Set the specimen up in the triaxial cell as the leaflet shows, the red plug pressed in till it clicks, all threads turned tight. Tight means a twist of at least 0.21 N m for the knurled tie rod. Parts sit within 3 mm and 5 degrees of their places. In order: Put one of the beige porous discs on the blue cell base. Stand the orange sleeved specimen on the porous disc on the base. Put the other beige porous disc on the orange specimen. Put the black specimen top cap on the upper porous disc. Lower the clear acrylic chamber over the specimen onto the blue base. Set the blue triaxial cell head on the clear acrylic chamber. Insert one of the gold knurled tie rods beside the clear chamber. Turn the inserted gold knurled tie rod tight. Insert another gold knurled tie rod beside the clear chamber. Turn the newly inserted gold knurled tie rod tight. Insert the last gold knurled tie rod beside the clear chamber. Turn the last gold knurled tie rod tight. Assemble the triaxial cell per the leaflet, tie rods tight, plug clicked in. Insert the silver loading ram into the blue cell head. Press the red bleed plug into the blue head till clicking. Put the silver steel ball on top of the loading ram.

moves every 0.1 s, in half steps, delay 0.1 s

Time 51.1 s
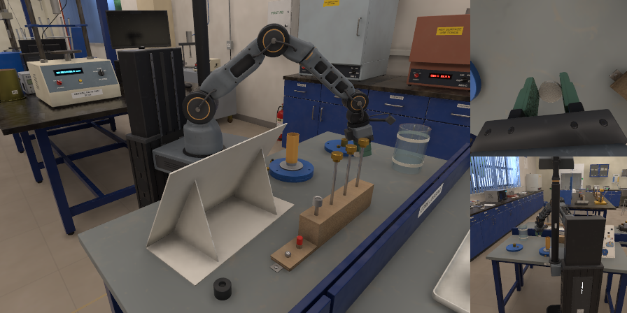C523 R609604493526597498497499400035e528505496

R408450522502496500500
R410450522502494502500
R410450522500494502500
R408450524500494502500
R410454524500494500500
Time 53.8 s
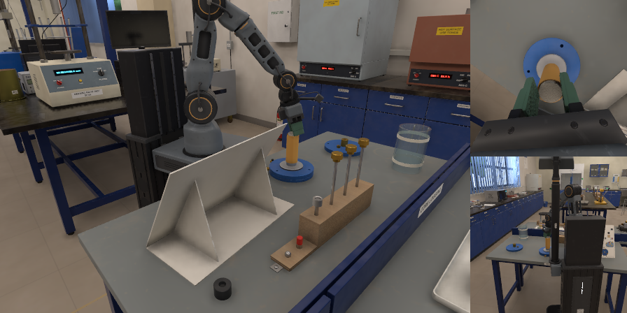C523 R554588506525597501507499400035e481480500

hold
hold
hold
R500500500
hold
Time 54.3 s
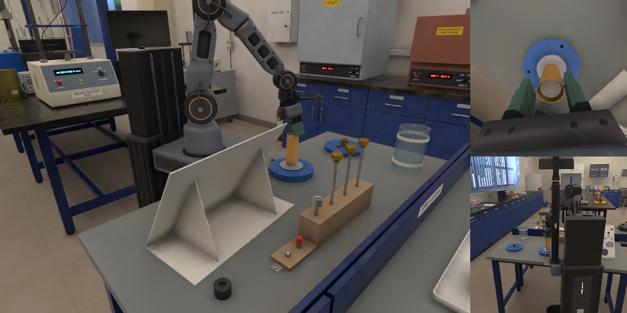C523 R554588506526597501507499400047e481480500

hold
R494478500
R488456493
R492446475500510500500
R501452452500522500500
R512464435500532500500
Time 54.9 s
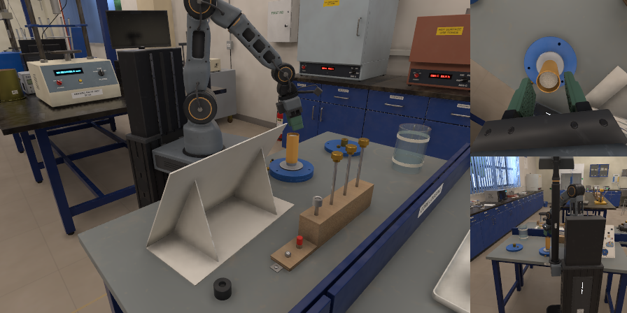C523 R553581504526597500505499400047e474479500

R517476423500538500500
R522484419500538500500
R522484417500538500503
R522482417498540500500
R520482417498540500500
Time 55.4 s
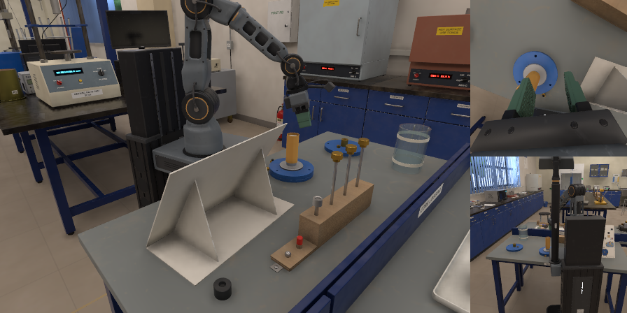C523 R557574484525597493473500404047e474479499

R520484419498538500500
R520484419498538500500
R516484419498540500500
R509486422500540500500
R505488422498538498500
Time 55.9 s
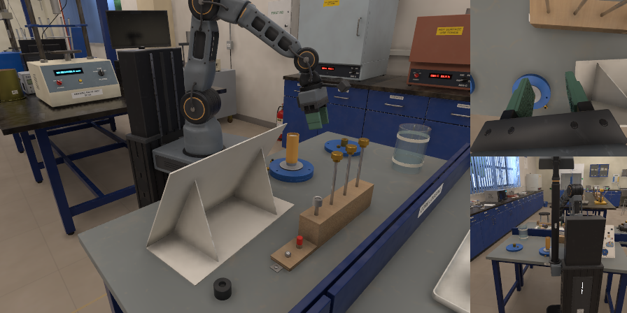C523 R563569463520596483440498420050e482480495

R499490422498538498500
R493492421498538500500
R488492417500538500503
R482494417500538500500
R473498420498538500500
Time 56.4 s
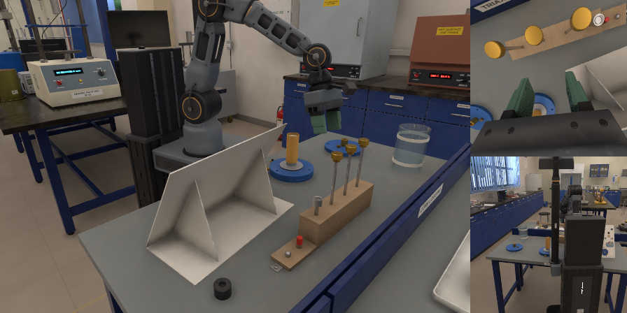C523 R562567441513596476416498446050e488482489

R469498420498540500500
R467500422498538500500
R465500421498538500500
R465500423498538500500
R465500423500538500500
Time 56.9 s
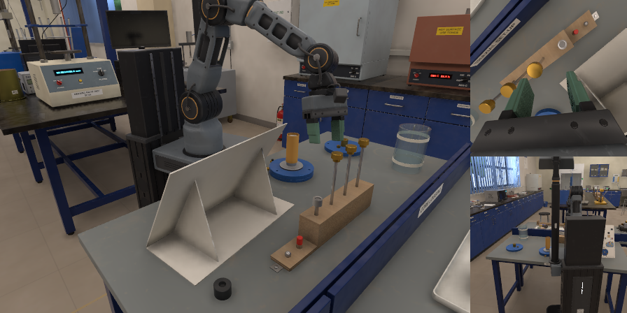C523 R554566420504596472402498479053e491484482

R465500421500538500500
R461504421498538500500
R459510425498538500503
R452520435498538502500
R450528442498538502500
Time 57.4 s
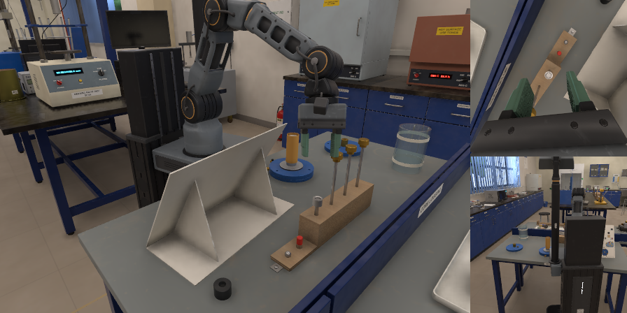C523 R545567399494596472401498515053e494488472

R449534452500538500500
R450536463500538500500
R448540466498538500500
R446544468498538502500
R444548468500538502500
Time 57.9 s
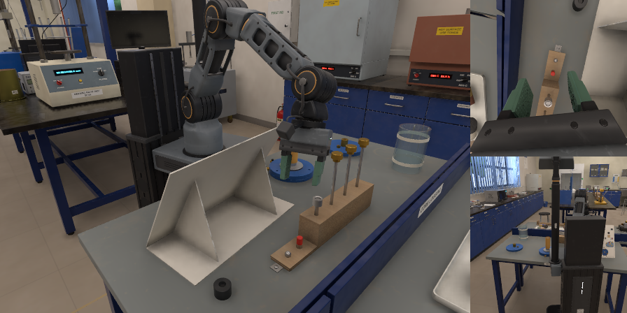C523 R531576387483595475413498549056e494493462

R444550468500538500500
R440552468498540500503
R440550470498538500500
R442550470500538500500
R442550470500538502500
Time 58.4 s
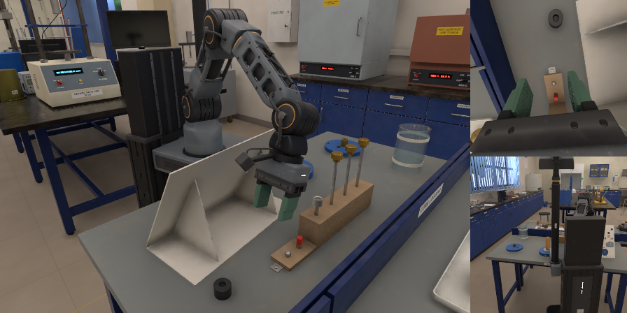C523 R517588379475595481433498574056e493500452

R442550468498536502500
R442552470498538500500
R442552470500538500500
R444552470500538500500
R450554475498532500500
